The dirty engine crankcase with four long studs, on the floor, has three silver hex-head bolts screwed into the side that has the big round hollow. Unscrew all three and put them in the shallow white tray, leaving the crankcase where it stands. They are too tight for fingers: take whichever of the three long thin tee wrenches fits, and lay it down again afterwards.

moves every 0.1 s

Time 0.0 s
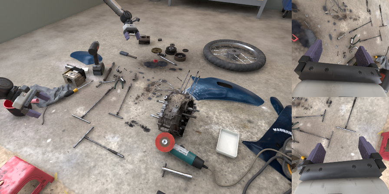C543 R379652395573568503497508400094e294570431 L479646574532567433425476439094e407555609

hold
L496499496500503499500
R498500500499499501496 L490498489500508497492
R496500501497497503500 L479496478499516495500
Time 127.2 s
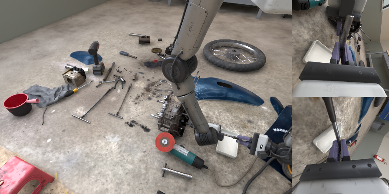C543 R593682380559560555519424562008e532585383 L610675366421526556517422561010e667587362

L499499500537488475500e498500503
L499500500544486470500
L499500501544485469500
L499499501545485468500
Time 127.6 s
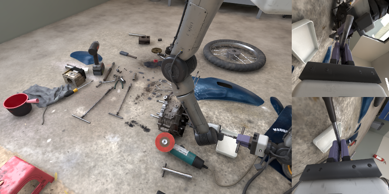C543 R593682380559559555518424562009e532585383 L610675366421526556469405501010e666587363

L499499501544485469500
L499499501545485469500
L499499500545485469500e497500503
L499499500544486469500
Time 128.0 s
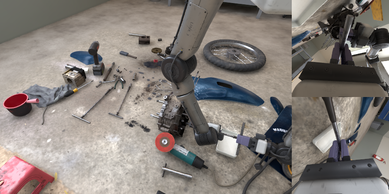C543 R593682380559559555518424562009e532585383 L610675366421525556440447439010e666587363

L499500500544486469500
L500500501545485468500
L499499501544485468500
L500500501544486468500
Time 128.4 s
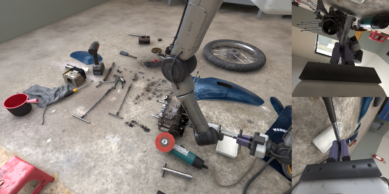C543 R593682380559559555518424562009e532585383 L610675366421525556449524417010e665587364

L500500501545486468500e496500503
L499500500544486468500
L499499500545486468500
L500500501545486469500
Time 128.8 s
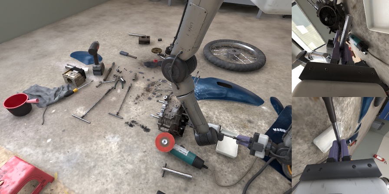C543 R593682380559560555519424562009e532585383 L610675366421526556491585448010e664587364

L500500501544485469500
L500500501544485469500
L500499501544486469500
L499499500545486469500e495500502
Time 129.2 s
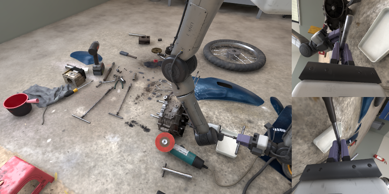C543 R593682380559560555519424562009e532586383 L610675366421526556539592512010e664587365

L499500500542486471520
L499500500527491482500
L499500500510497493500
hold
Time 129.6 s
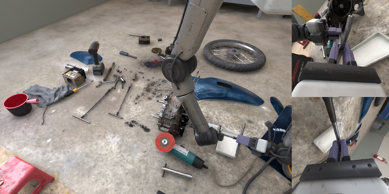C543 R593682380559560555520424562008e532586383 L610675366421526556554572543023e663587365

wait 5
L500500500
hold
hold
L500500500
hold
hold
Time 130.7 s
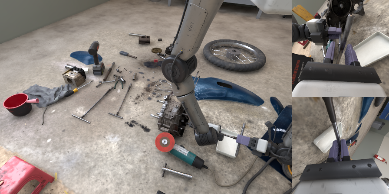C543 R593682380559560555520424562008e532586383 L610675366421526556554572543030e663587365

L507498495
L516494489
R502499499 L529489481
R504498497 L538484475
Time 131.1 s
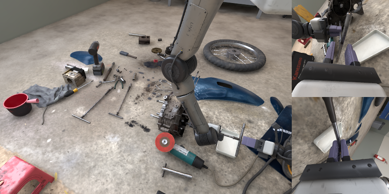C543 R593682380559560555520424562008e532586383 L617673361421526556554572543030e668587367

R508493491 L539477474
R510488484 L534471475500498500500e527493518
R507479477 L524469475498494501500e520492523
R501472473500499500500 L511473475494488502500
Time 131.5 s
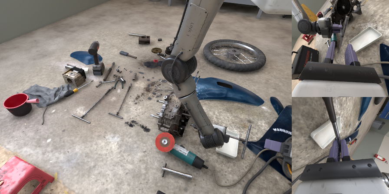C543 R597677374558560555520424562008e530585382 L631662350419527553553573544030e680584374

R492467474497496500500 L496479472489478504500
R483466478493492500500 L486485469486470505500
R473467486488485500500 L484489466486466503500
R465469492484480500500 L487490465487464502497
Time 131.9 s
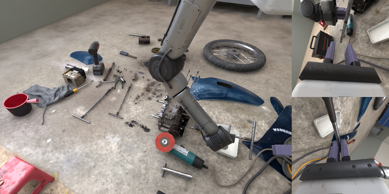C543 R590663364551566555512431572008e517582380 L628654337405529514532583546030e677581386

R461470494483477501500 L493490465490463500497e461490527
R463473495484477501500 L498491469493465499500e463490523
R477483496490485500500 L500495480496477499500e491493514
Le522497505
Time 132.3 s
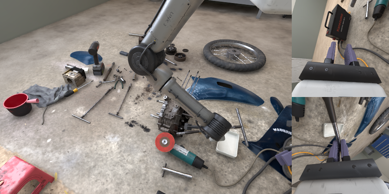C543 R575653362533579551489449585008e503575379 L625651325409528469511588546027e666577395

Le538498499
Le541498495
R502500500500500500500 Le540498491
Le537498488
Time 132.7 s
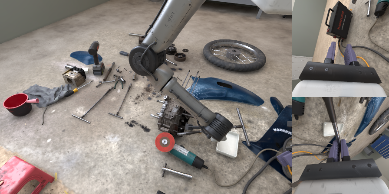C543 R577653362534579552489449585008e503575379 L627651325410528467511588546027e682577393

R496499500 L496500500e535498485
Le533498483
Le530498481
Le528498480
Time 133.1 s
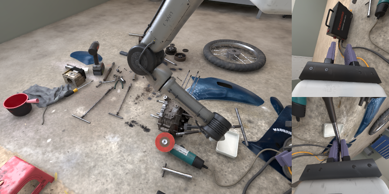C543 R576653362533579552489449585008e503575379 L626651325410528467511588546027e696576386

Le525498480
Le522498479
Le519498479
R497499500500499500500 L499500499500499500500e516498481
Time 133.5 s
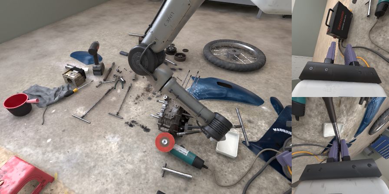C543 R576653362533579552489449585008e503575379 L626651325410528467511588546027e706575377

R486491497495491501500 L502498491501489499500e502498503
R471481494489481502500 L505496480501475497500e481498531
R461477492486475502500 L506497478503468496500e466498545
R456477492486473503500 L506499481506467495500e459497546
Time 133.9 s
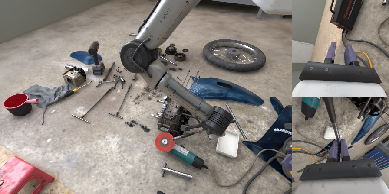C543 R567647360520586547470460587008e495570377 L629650318424532444500587549027e700574385

R457478491487472504500 L510501485510468495500e456495543
R461480488488472504500 L514503488514470494500e455494537
R465482486490472505500 L516505492517473494500e457494530
R465483486490472505500 L515507497520475495497
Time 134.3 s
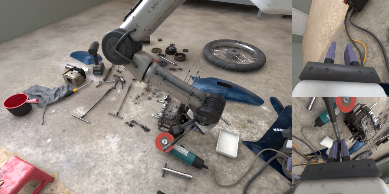C543 R549638355497594533438472573008e484561373 L633651313456550426484577562027e683573400

R463484486491471506500 L511509503523477496500
R461485486492471507500 L506510509525480497500
R463486485493472508500 L501511514528484498500e483499503
R465487485493472509500 L500510516530487499500e493502497
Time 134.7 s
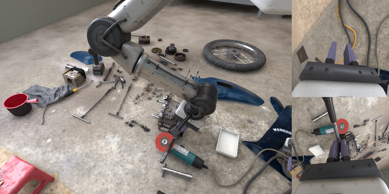C543 R533632350476596515415472544008e476552370 L636655317479577440466552579024e672571405

R468490484494472510500 L498507519531491501500
R469491483495472511500 L495506523532494503500
R469492483495473511500 L491503526534497505500
R469493483496473512500 L486500527535500507500
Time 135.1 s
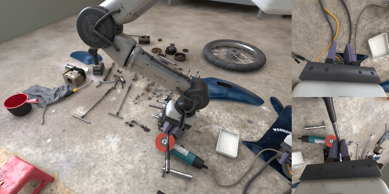C543 R520628342460591493409461509008e471545369 L634658326480596479457510590024e672574401

R469495483496473514500 L483496529535504510500e508512479
R471496482496473514500 L483492529534506513497e509512477
R474498483497474515500 L486488528533509515500
R475499483497475516500 L485484528533512517500
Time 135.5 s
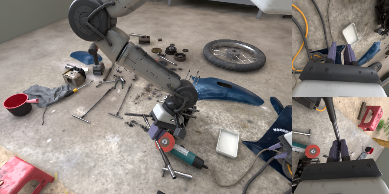C543 R507627335449581470422442477008e468540368 L627655338464589529467459585024e674578392

R476501484497476517500 L486480525531514519500
R477502484497478516500 L487478523529514520500
R483502487498483513500 L491481517523512517500
R489501492499488509500 L495487511516508512500e502506484
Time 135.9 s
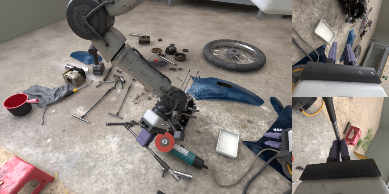C543 R498627329445567450447426458008e467539368 L622646348454558567497424565021e674582383

R496500496500494505500 L498493506509505506500e505503489
R499500499500498502500
hold
hold
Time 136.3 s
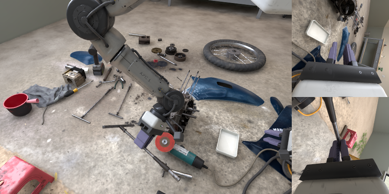C543 R497628327446564446453424456008e467539368 L621644349455550573504419558021e675583380

hold
hold
hold
hold
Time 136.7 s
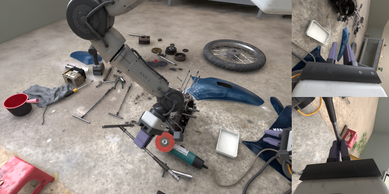C543 R497628328446565446453424456008e467539368 L621644349455550573504419558021e675583380

hold
B500498499
B497491496
B493479491
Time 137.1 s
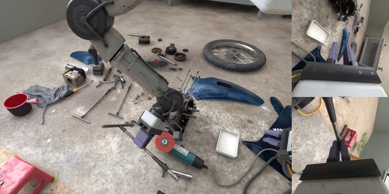C543 R496628328445565447452424456008e466539369 L620644349455551574504419558021e674583380

B490466486
B486455481
L490500504500500501500 B484446477
B484440474
